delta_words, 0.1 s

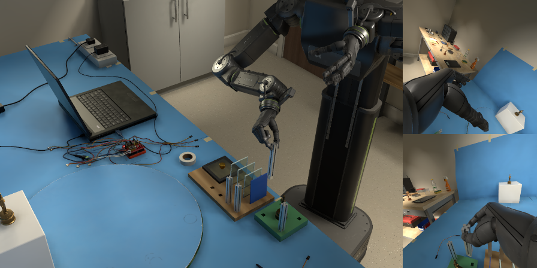R 212 877 1127, 35 63 -69, -83 -13 -54, 3, tips 13 28 104, 13 50 105, 6 38 53, -8 36 47, -18 35 43. L 294 570 1069, -92 36 -14, -19 -12 97, 81, tips 13 10 103, 18 -89 104, 3 -89 105, -11 -90 102, -24 -88 86. Base. Camera 1142, 0 59 80, 100 0 0

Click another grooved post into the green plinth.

R right 61 down 15 near 20 tipnear 5 tipleft 1 close 3t502515495i503485494r500500500l500500500 L right 0 B500500500
